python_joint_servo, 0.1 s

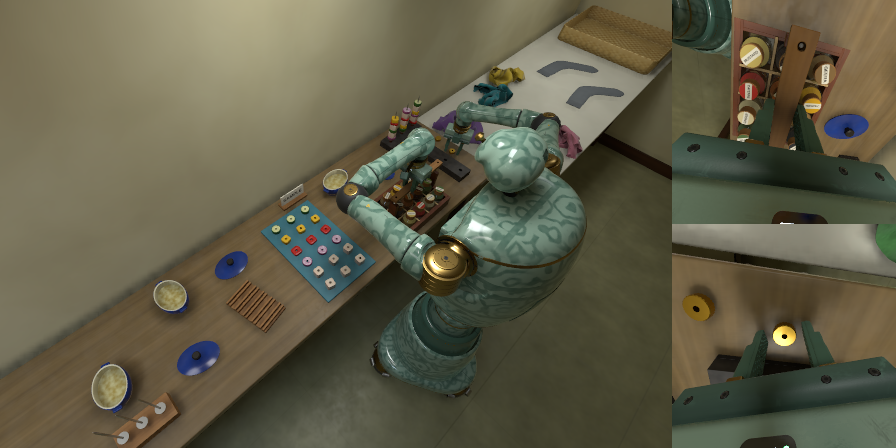R joints 70 74 -78 88 109 -90 -69, 450 -494 877, 0 -1 -100, -94 -35 0, 44. L joints 93 4 -81 102 128 -120 48, 375 -60 1028, 0 -4 -100, 100 1 0, 25. Torso joints 327. Base. Camera -40 714 1958, 41 -41 -82, -68 -73 2
right.servo_j([1.222, 1.284, -1.353, 1.534, 1.902, -1.577, -1.212])
right.gripper.move(0.044)
left.servo_j([1.630, 0.072, -1.412, 1.773, 2.234, -2.087, 0.840])
left.gripper.move(0.025)
torso.move(0.327)
base.move(0.000, 0.000, 0.000)

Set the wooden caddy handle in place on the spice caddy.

left.servo_j([1.620, 0.077, -1.413, 1.776, 2.223, -2.082, 0.837])
left.gripper.move(0.000)
